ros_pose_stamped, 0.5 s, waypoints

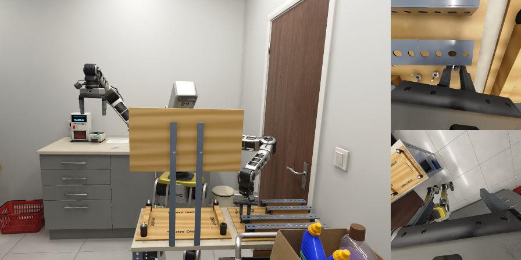R 344 -360 479, 0 0 -100, 0 -100 0, 110. L 352 417 21, 0 0 -100, 7 -100 0, 20. Base. Camera 1503 411 631, -96 -20 -17, -21 98 3
right_pose: {position: {x: 0.3437, y: -0.3595, z: 0.4785}, orientation: {x: -1.000, y: 0.000, z: 0.000, w: 0.000}}
right_gripper: {position: 0.1100}
left_pose: {position: {x: 0.3519, y: 0.4166, z: 0.0213}, orientation: {x: 0.999, y: 0.033, z: -0.001, w: 0.000}}
left_gripper: {position: 0.0203}
base: {forward: 0.0000, left: 0.0000, turn_left: 0.000}

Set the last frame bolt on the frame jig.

right_pose: {position: {x: 0.3436, y: -0.3596, z: 0.4785}, orientation: {x: -1.000, y: 0.000, z: 0.000, w: 0.000}}
left_pose: {position: {x: 0.3522, y: 0.4166, z: 0.0231}, orientation: {x: 0.999, y: 0.033, z: 0.001, w: 0.001}}
left_gripper: {position: 0.0003}
base: {forward: -0.0001, left: 0.0000, turn_left: 0.000}
